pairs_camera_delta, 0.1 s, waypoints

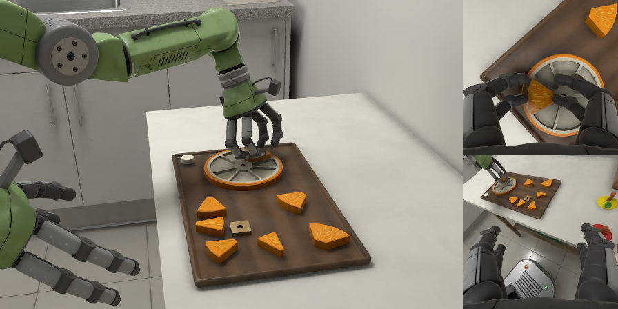R -161 95 587, 57 31 76, 62 45 -64, 126, tips 18 -74 147, 18 74 147, -18 74 147, -18 -74 147. L 62 -3 1076, 35 91 23, -53 39 -75, 36, tips 18 26 130, 18 -26 131, -18 -27 131, -18 27 131. Camera 518, -2 -89 -45

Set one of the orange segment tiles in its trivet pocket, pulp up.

R: position x=+0 y=+0 z=+0 rotation rx=+0.0 ry=-0.5 rz=-0.3 | L: position x=+0 y=-2 z=-1 rotation rx=-0.6 ry=+0.2 rz=-0.1 grip=+17 thumb thumb_x=+0 thumb_y=+9 thumb_z=+4 index index_x=+0 index_y=-9 index_z=+4 middle middle_x=+0 middle_y=+1 middle_z=+1 ring ring_x=+0 ring_y=+0 ring_z=+1
